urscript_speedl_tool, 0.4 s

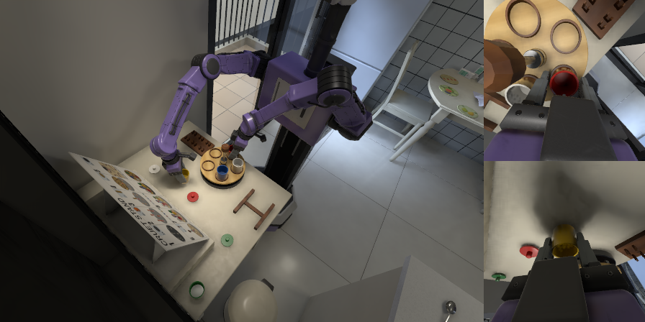R -146 848 551, 26 97 3, -14 0 99, 47. L 70 796 670, -27 96 4, 16 0 99, 59. Base. Camera 885, 11 79 61, 99 -14 0

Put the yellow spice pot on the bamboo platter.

speedl(in_tool([-0.028, 0.008, -0.052, 0.01, 0.00, 0.02]), a=5) # right
rq_move(155) # right
speedl(in_tool([0.016, -0.012, -0.091, 0.01, 0.00, -0.02]), a=5) # left
rq_move(95) # left
set_base([0.000, 0.000, 0.000])
